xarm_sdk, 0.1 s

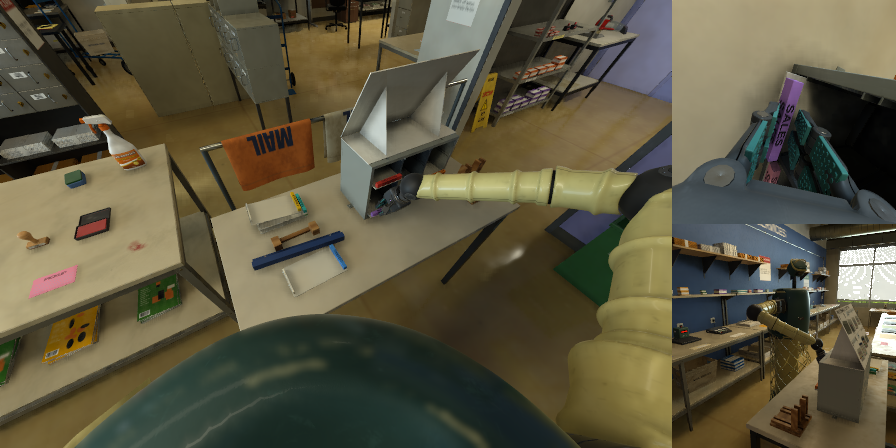R 796 -100 60, 38 27 -88, 71 52 47, 24. Base. Head 8 51. Camera 125 9 766, 62 8 -78, 14 -99 0
arm.set_servo_cartesian([795.9, -100.2, 59.8, 152.2, 0.1, 126.2])
arm.set_gripper_position(179)
base.move(0.0, 0.0, 0.0)
head.move(7.8, 51.4)

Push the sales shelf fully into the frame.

arm.set_servo_cartesian([803.2, -94.9, 61.0, 147.5, 0.0, 126.2])
head.move(7.9, 51.4)
